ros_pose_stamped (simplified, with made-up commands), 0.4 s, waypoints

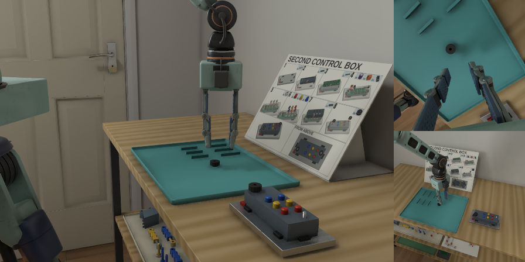R 492 265 88, 0 0 -100, 97 24 0, 42. Base. Camera 708 -655 338, -28 93 -24, 96 29 0
pose: {position: {x: 0.4916, y: 0.2653, z: 0.0878}, orientation: {x: 0.615, y: 0.788, z: 0.002, w: 0.001}}
gripper: {position: 0.0418}
base: {forward: 0.0000, left: 0.0000, turn_left: 0.000}

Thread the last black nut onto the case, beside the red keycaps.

pose: {position: {x: 0.4730, y: 0.2985, z: 0.0702}, orientation: {x: 0.427, y: 0.904, z: -0.001, w: -0.002}}
base: {forward: -0.0002, left: 0.0001, turn_left: 0.000}
